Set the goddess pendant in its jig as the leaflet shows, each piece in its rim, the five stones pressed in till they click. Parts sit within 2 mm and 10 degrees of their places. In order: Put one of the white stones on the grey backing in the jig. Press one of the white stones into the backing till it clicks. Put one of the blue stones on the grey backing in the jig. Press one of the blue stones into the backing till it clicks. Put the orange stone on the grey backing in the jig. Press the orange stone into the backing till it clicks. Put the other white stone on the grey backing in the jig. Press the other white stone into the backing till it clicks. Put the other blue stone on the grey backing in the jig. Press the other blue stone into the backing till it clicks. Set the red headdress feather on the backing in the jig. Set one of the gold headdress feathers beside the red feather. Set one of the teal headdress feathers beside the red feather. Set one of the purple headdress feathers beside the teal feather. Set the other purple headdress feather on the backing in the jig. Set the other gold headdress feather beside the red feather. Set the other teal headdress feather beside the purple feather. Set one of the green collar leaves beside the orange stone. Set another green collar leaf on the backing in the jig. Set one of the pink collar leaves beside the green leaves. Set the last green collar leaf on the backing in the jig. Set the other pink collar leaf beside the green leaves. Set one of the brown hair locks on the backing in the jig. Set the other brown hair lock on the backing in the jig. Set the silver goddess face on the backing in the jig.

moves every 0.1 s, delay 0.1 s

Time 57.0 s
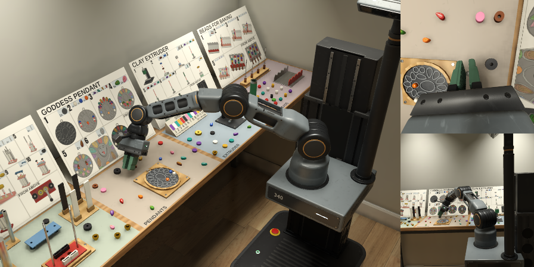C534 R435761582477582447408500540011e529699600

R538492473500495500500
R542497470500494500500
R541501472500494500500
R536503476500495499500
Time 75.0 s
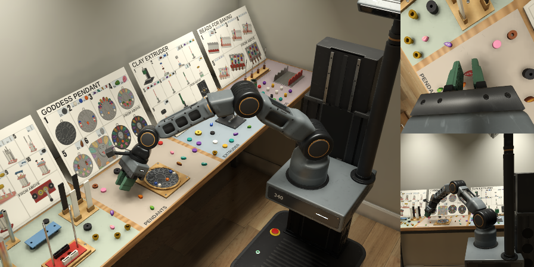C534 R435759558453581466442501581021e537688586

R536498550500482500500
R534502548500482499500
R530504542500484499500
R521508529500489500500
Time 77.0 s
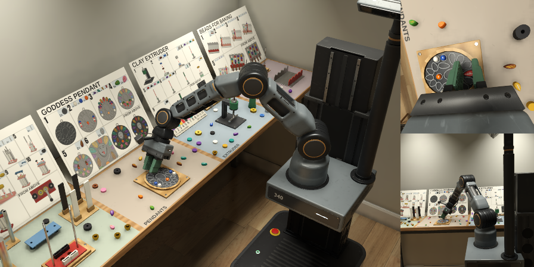C534 R452766583466582453420501560021e542683600

hold
R500500500
hold
hold
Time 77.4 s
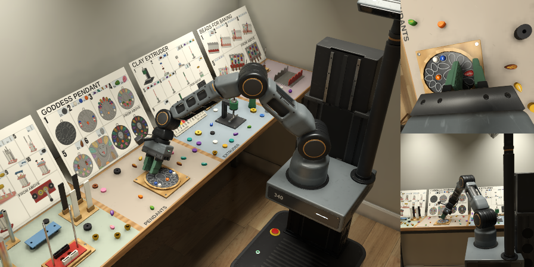C534 R452767583466582453420501559024e541683600

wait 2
R500495500
R500489500
R501479501500501500500
R502472505500502500514
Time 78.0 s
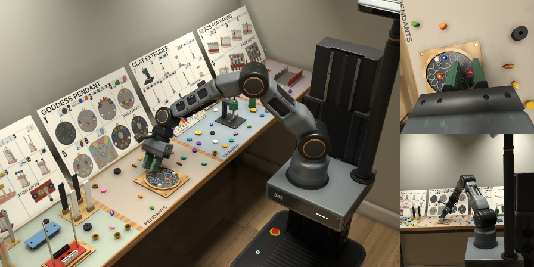C534 R452762583466582454420501560024e543681600

R507472514501505500500
R513478525501509500500
R520487539501515499500
R525494550501519498500
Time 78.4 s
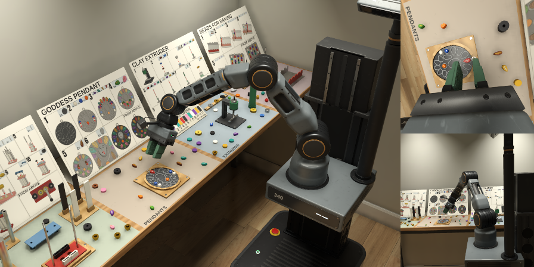C534 R457752594460582460429500570032e552674602

R529499556501521498500
R530500558502521498500
R531501559502522498500
R531501559501522498500
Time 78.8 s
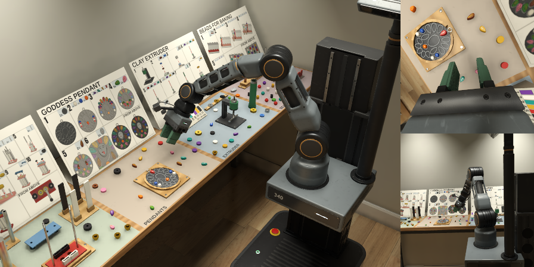C534 R469752619452584475454500589038e563669606

R530501559501522497500
R531501560501522497500
R531501560501522497500
R531500559501522497500
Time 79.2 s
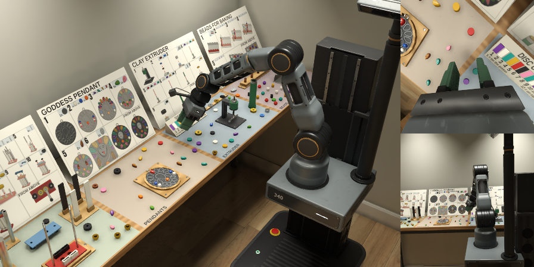C534 R484752647449586494489501599038e570666611

R531500559501522497500
R532501559501522498500
R532501560500522498500
R533501561500522497500
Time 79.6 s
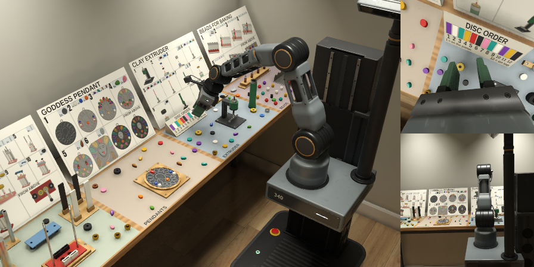C534 R496752669452587508517501599038e573667616

R533501561500523497500
R533501560500523497500
R533505560500522497500
R533509559500521498500
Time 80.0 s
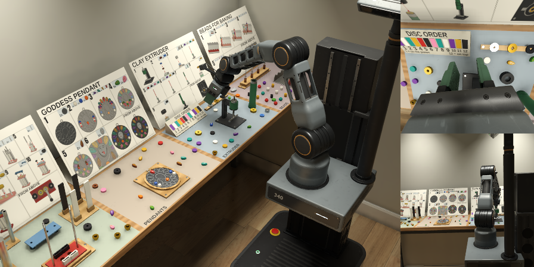C534 R509753695460589521548501588038e574670625

R530516554499520498500
R526521546499518498500
R518523532500513499500
R512521520501507499500
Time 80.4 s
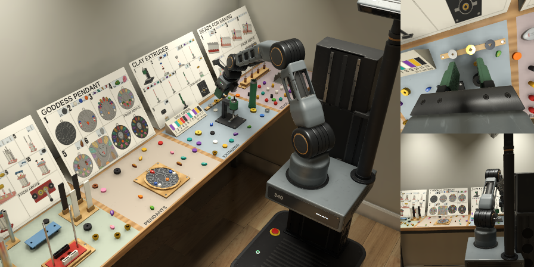C534 R520761715468590529569501573038e573676636

R505515510500503499500
R501510504500501500500
R500506500
R500504499
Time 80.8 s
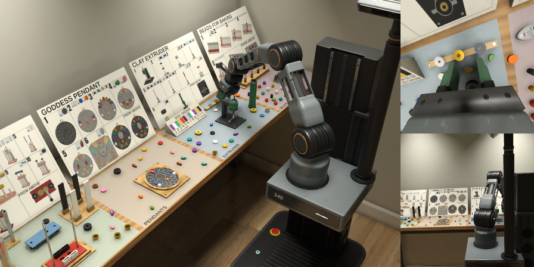C534 R521766717469590530570501571038e573678639

hold
R500501500
hold
hold
hold
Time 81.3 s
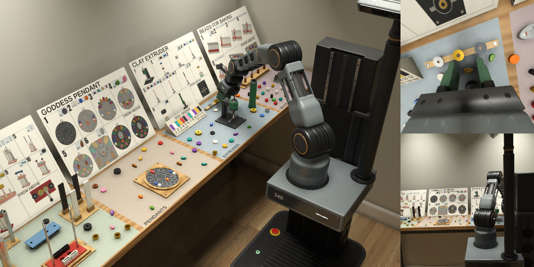C534 R521766717469590530570501571038e572679639

R499503500500501500492
R499507500500502500500
R499508500
R500507500
R500505500
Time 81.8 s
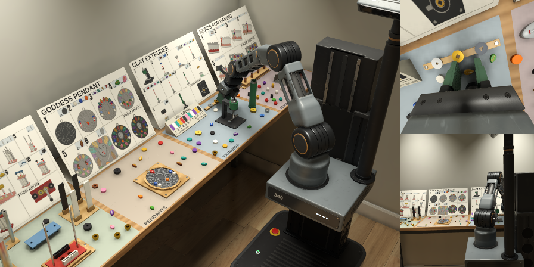C534 R521769717470590530572501570030e572680640

R500504500
hold
hold
R500499500500500500490
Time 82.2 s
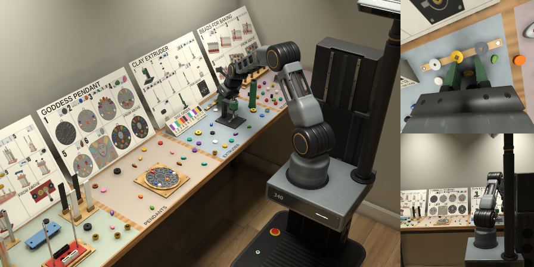C534 R521770717470590530572501570030e571680640

hold
hold
hold
hold
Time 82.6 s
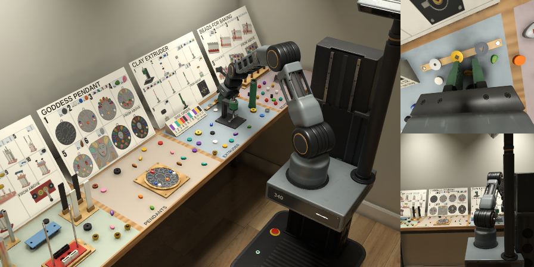C534 R521770717470590530572501570021e571680640

R500500500500500500497
hold
R500500500500500500496
R500500500500500500508
R500499500
R500495500
R500489500
R500479499
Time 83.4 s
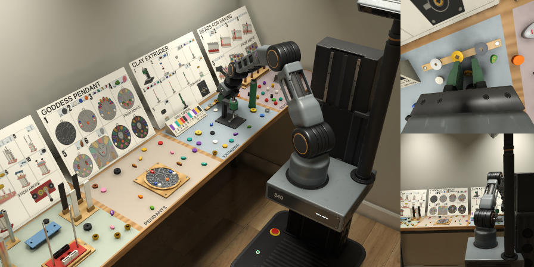C534 R521768717470590530572501570021e572679639

R500471499
R496468497500497500500
R490472494500492500500
R481480488500483500500
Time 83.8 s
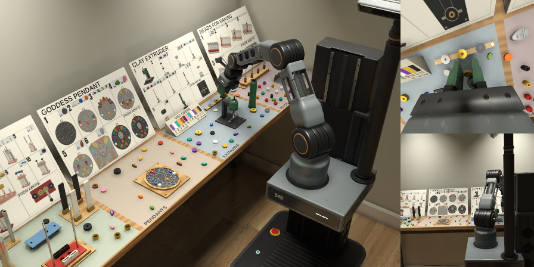C534 R519756716468590529568500573021e574675635

R474490481500475500500
R467496475500469500500
R464499471500466500500
R464500469499464500500
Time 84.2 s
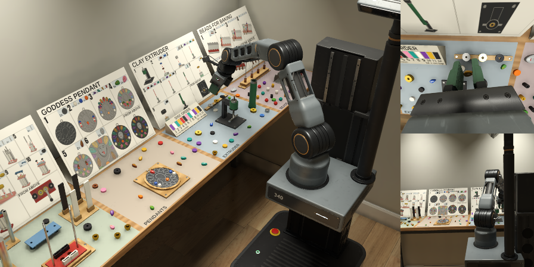C534 R506753706460590514531499595021e570676634

R466500467499463500500
R468501466499463500500
R469501465500463501500
R471501464500463501500
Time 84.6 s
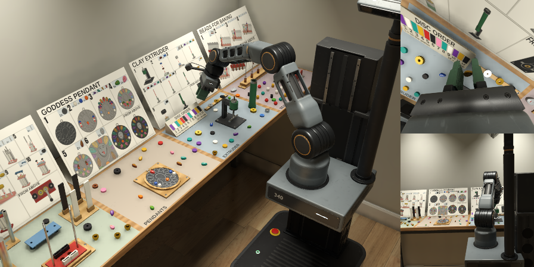C534 R492753691459591490476500597021e564680635

R473500463499464500500
R474500463499464500500
R476501463500464500500
R478500462500463500500
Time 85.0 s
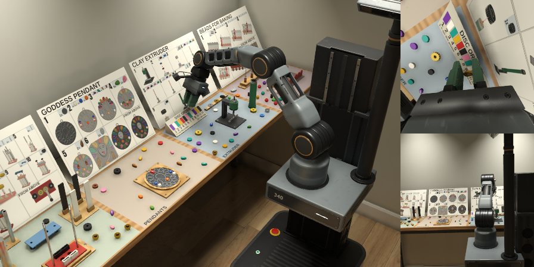C534 R481753675470591471430500571021e556685634

R479500461499463500500
R481500461499464500500
R483500461500464500500
R484500461500463500500
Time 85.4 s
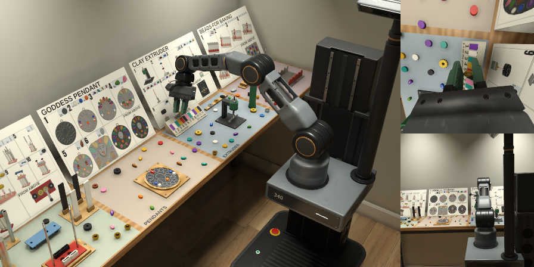C534 R473753656492591459401499517021e546691631

R485500462499464500500
R487500462499464500500
R488500462500464500500
R489500462500464500500
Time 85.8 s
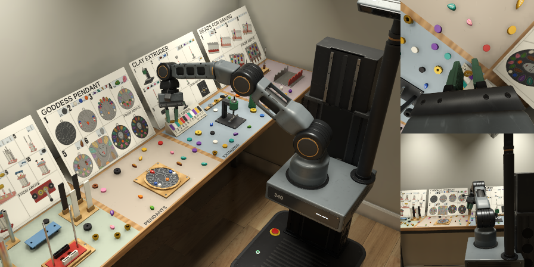C534 R468753641512591460405499469021e537698624

R490501462500464500500
R492501462500464499500
R492500462500464499500
R492500462500464500500
